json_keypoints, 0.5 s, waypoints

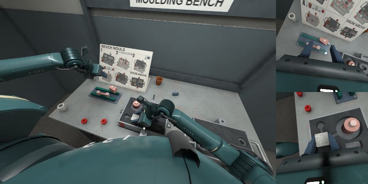R 344 125 82, 0 64 -77, 100 1 1, 39. L 461 382 223, 57 8 -82, 15 -99 1, 56. Base. Camera 104 26 583, 63 22 -74, 33 -95 0
{"right": {"points": [344.0, 48.4, 174.0, 314.6, 124.8, 81.5, 373.4, 125.4, 82.0]}, "left": {"points": [393.0, 372.6, 320.9, 467.1, 344.9, 223.0, 455.9, 419.7, 222.6]}, "base": [0.0, 0.0, 0.000]}

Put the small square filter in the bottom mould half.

{"right": {"points": [344.1, 48.6, 172.6, 302.3, 124.6, 79.7, 386.1, 125.3, 80.4]}, "left": {"points": [393.4, 372.5, 321.2, 467.5, 344.7, 223.4, 456.3, 419.6, 222.9]}, "base": [-0.7, 0.4, 0.000]}
